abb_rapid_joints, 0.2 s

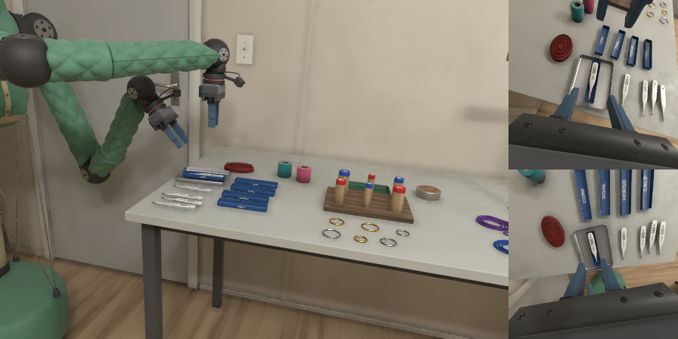R joints 85 -2 -83 67 -98 94 -128, 842 261 972, 0 0 -100, 27 -96 0, 28. L joints 18 7 -10 124 -7 -104 22, 742 235 899, 62 18 -77, 27 -96 0, 52. Torso joints 651. Camera 1443 -789 1215, -38 87 -31, 91 41 6
T_ROB_R: MoveAbsJ [84.7,-1.9,-83.0,66.5,-98.4,94.2,-128.1], vmax, fine, tool0;
T_ROB_R: g_MoveTo 27.7;
T_ROB_L: MoveAbsJ [18.4,7.2,-10.2,124.4,-7.3,-104.4,22.5], vmax, fine, tool0;
T_ROB_L: g_MoveTo 52.0;
Set_torso [651.4];

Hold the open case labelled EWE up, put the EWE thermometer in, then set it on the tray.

T_ROB_L: MoveAbsJ [18.6,7.2,-10.2,124.8,-7.3,-105.0,22.4], vmax, fine, tool0;
